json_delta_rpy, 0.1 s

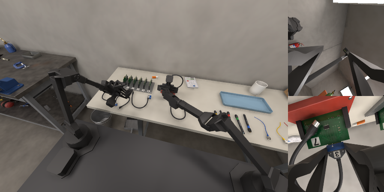R 605 13 86, 95 2 -30, -3 100 0, 35. L 289 223 267, -33 -75 58, -19 65 73, 55. Camera -129 21 659, 69 18 -71, 26 -97 0

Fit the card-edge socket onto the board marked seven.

{"right": {"position": {"x": -0.2, "y": 0.0, "z": -0.9}, "grip": 0.36}}
